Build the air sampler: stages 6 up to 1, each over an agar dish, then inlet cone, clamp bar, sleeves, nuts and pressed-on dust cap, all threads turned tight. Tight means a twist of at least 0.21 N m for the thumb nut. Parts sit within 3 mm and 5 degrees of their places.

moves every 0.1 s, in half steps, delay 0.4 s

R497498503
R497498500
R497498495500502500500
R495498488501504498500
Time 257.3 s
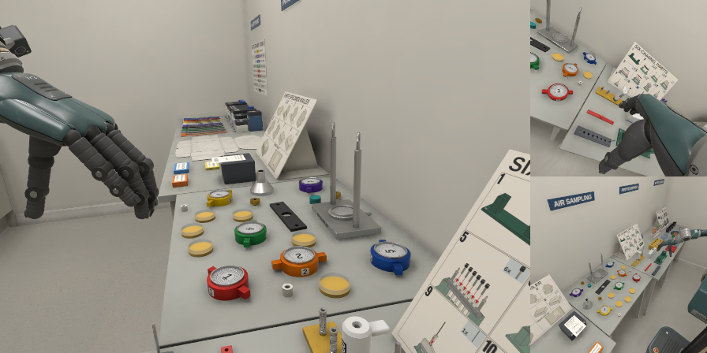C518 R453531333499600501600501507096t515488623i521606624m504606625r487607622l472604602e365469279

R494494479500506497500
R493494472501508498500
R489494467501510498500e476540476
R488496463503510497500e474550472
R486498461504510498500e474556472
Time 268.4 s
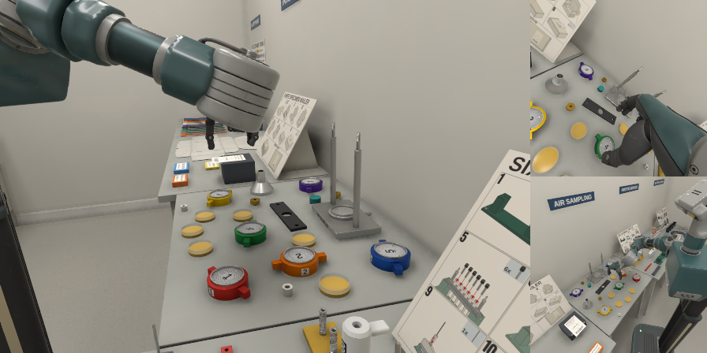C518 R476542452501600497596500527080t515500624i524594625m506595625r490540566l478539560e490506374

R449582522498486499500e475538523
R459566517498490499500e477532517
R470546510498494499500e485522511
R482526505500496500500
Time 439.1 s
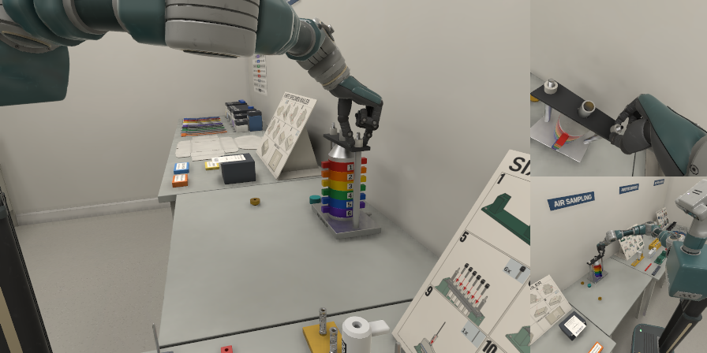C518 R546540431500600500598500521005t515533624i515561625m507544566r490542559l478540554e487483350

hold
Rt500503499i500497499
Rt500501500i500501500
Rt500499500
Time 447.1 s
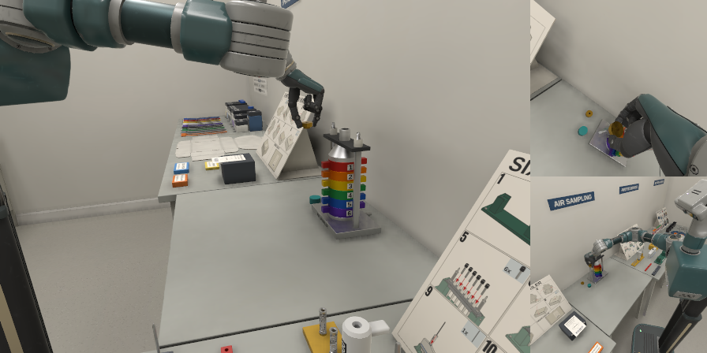C518 R526534472500600500597500524013t515528624i516566625m506545562r490542556l478542551e496488382

Re498506496
R497504500
hold
hold
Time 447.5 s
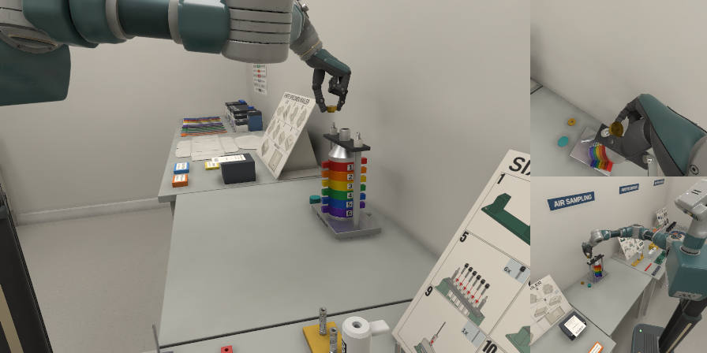C518 R539526466499600500598501521013t515528624i516566625m506545562r490542556l478542551e497484379

R497500500
R497504500
R497506500
R497506500
R497506503
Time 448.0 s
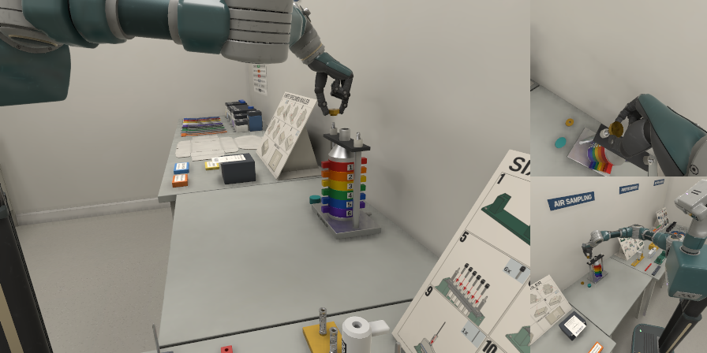C518 R540528466500600499598500520013t515528624i516566625m506545562r490542556l478542551e497485379

R497506503
R497508500
R497508500
R497508500
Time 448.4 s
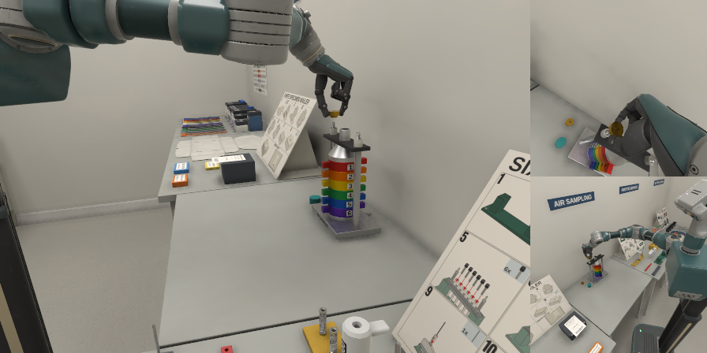C518 R540529466500600500598500521013t515528624i516566625m506545562r490542556l478542551e497485379

R497506500
R497506500
R497508500
R497508500
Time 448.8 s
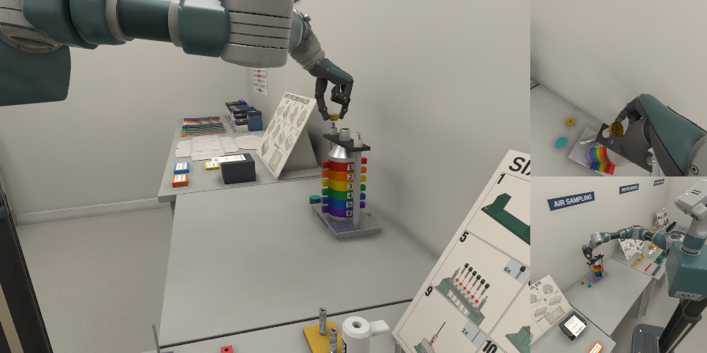C518 R540531466500600499598500520013t515528624i516566625m506545562r490542556l478542551e497486379

R497498500
Rt503516496r500501500
hold
hold
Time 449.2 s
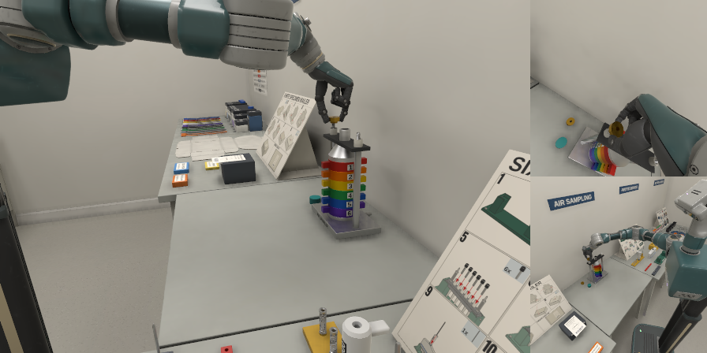C518 R540533466500600500598500521013t515527624i516566625m506545562r490542556l478542551e496487379

hold
hold
R497486500
R497476500
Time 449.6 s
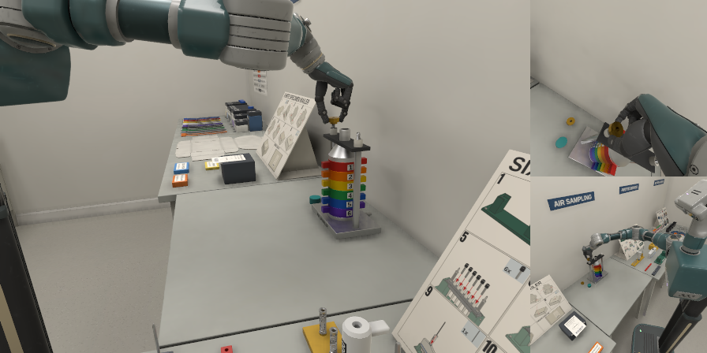C518 R540533466500600499598500521013t516527624i516566625m506545562r490543556l478542551e496487379

R497474500
R497478500
hold
hold
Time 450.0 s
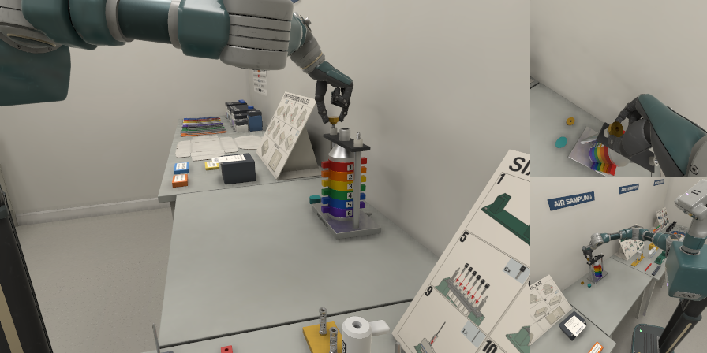C518 R540533466500600499598500521013t516527624i516566625m506545562r490543556l478542551e496487379

R494498500
hold
R497498500
R497502500
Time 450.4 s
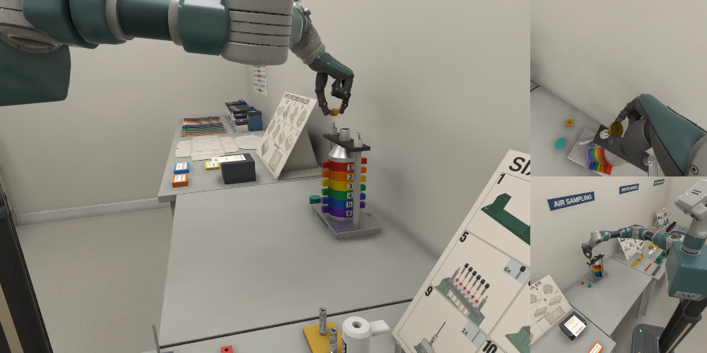C518 R540528466500600500598500521013t516527624i516566625m506545562r490543556l478542551e497485379

R497506500
R497508500
R497506500
R496506499
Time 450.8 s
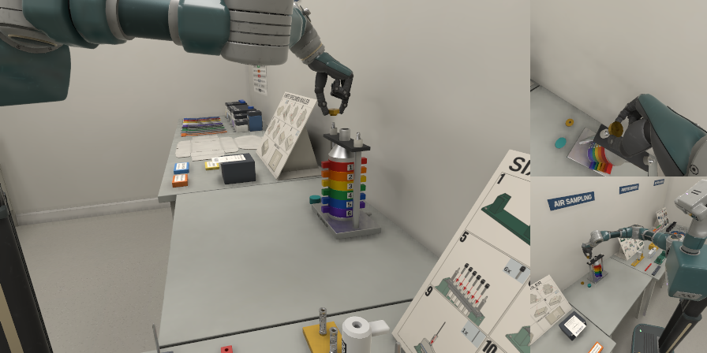C518 R540528466500600499598500520013t516527624i516566625m506545562r490543556l478542551e497485379

R496506499
R497506500
R497506500
R497508500
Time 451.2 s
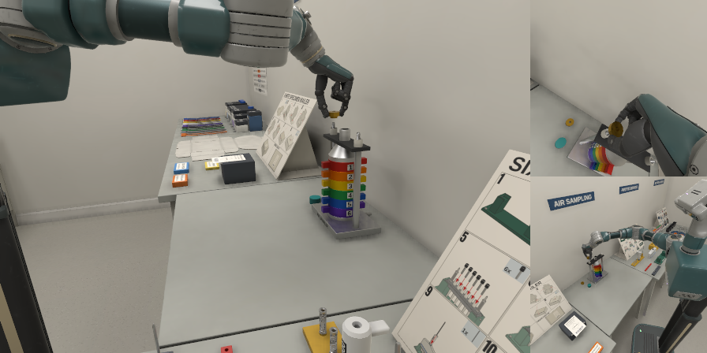C518 R540529466500600500598500520013t516527624i516566625m506545562r490543556l478542551e497486379

R497508500
R497508500
R497508500
R497508500
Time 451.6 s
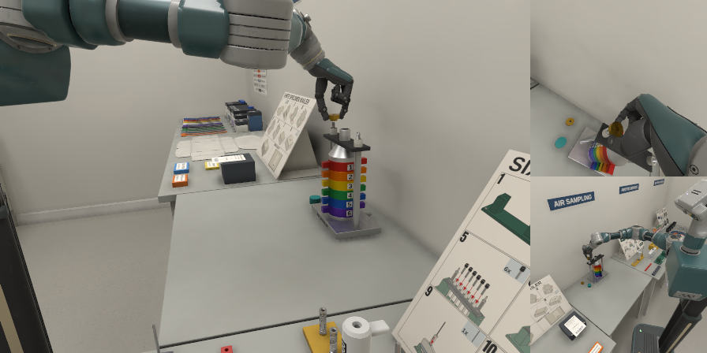C518 R540531466500600499598500520013t516527624i516566625m506545562r490543556l478542551e496487379

R497508500
R497508500
R497506500t501517495i502486496
R497498500
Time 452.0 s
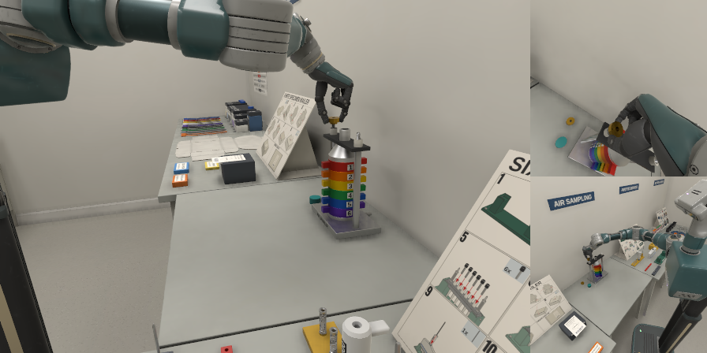C518 R540533466500600500598500521013t516527624i516566625m506545562r490543556l478542551e496487379

hold
hold
hold
hold
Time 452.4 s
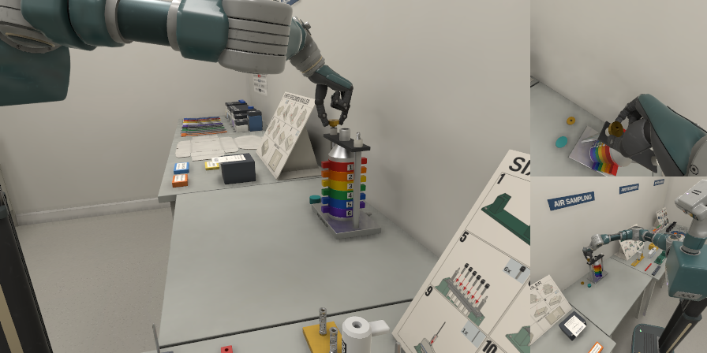C518 R540535466500600500598500521013t516527624i516565625m506545562r490543556l478542551e496488379

hold
Rt501514496i502487496m500500501
Rt500501499i500499499m500500502r500500501l500500501
Rt500495500i500505500r500499502l500499502
Rt496496500i504504500m500500503r500499503
Rt489500500i510501500l501499502
R497498500t485505500i515496500m500499502r500500502l501500502
Rt485508500i514493500m500500502r500500502
